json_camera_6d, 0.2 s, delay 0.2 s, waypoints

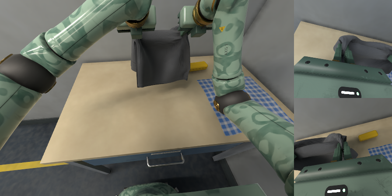R 145 -250 426, -8 -17 98, 99 -8 7, 7. L -39 -238 411, -7 -18 98, 99 -8 5, 10. Base. Head -6 52. Camera 1267, 0 -62 -79
{"right": {"position": [0.145, -0.250, 0.426], "rotation": [-0.063, -0.983, -0.173, 0.995, -0.076, 0.068], "gripper": 0.007}, "left": {"position": [-0.039, -0.238, 0.411], "rotation": [-0.074, -0.980, -0.184, 0.995, -0.085, 0.054], "gripper": 0.010}, "base": [0.000, 0.000, 0.000], "head": [-0.100, 0.902]}

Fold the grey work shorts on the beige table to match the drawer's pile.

{"right": {"position": [0.145, -0.250, 0.425], "rotation": [-0.064, -0.984, -0.169, 0.995, -0.076, 0.067], "gripper": 0.005}, "left": {"position": [-0.039, -0.238, 0.410], "rotation": [-0.071, -0.982, -0.175, 0.995, -0.083, 0.059], "gripper": 0.006}, "base": [0.000, 0.000, 0.000], "head": [-0.100, 0.902]}
